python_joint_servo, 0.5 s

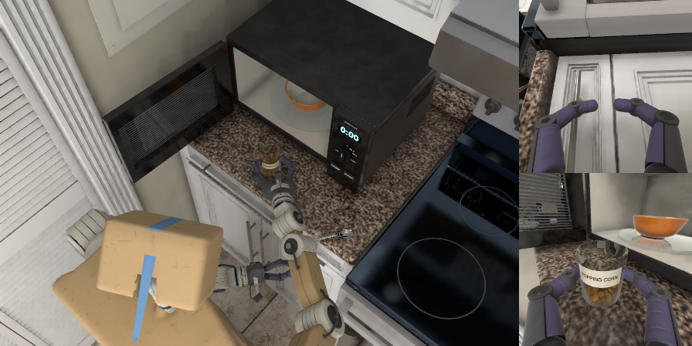R joints 52 -10 -62 62 -5 -16 130, 552 200 955, 61 78 -16, 79 -61 0, 56, tips 0 -42 146, 0 31 146. L joints 4 8 -48 70 9 23 10, 412 -8 735, 77 -64 0, 0 0 -100, 20, tips 0 19 130, 0 -18 130. Torso joints 448. Camera -84 -377 2183, 39 39 -83, 66 -75 -4
right.servo_j([0.911, -0.169, -1.079, 1.084, -0.082, -0.274, 2.261])
right.gripper.move(0.056)
right.move_thumb(0.000, -0.042, 0.146)
right.move_index(0.000, 0.031, 0.146)
left.servo_j([0.068, 0.134, -0.842, 1.224, 0.160, 0.406, 0.176])
left.gripper.move(0.020)
left.move_thumb(0.000, 0.019, 0.130)
left.move_index(0.000, -0.018, 0.130)
torso.move(0.448)

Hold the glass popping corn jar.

right.servo_j([0.926, -0.164, -1.107, 1.077, -0.071, -0.268, 2.292])
right.gripper.move(0.041)
right.move_thumb(0.000, -0.021, 0.143)
right.move_index(0.000, 0.002, 0.138)
left.servo_j([0.060, 0.124, -0.819, 1.219, 0.135, 0.411, 0.158])
left.move_index(0.000, -0.017, 0.130)
torso.move(0.458)
